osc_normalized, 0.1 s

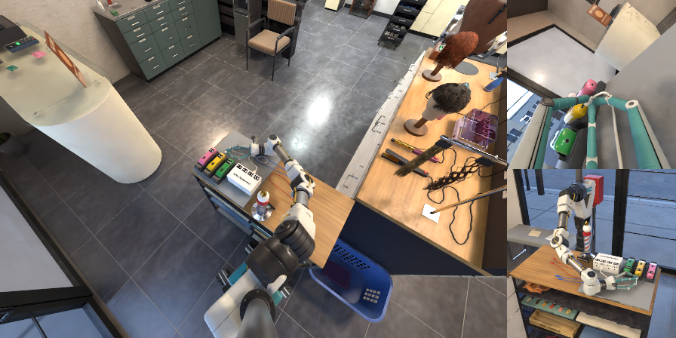R 675 -393 51, 63 77 -3, 2 -5 -100, 4, tips 0 -11 199, 3 6 197, -6 5 198. Base. Head -42 60. Camera 49 -56 1027, 37 -33 -87, -67 -74 0

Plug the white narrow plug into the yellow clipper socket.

[-0.005, 0.017, 0.000, 0.000, 0.000, 0.000, 1.00, 0.000, 0.007, -0.003, -0.013, -0.009, -0.006, 0.013, -0.006, -0.004, 0.000, 0.000, 0.000, 0.000, 0.000]
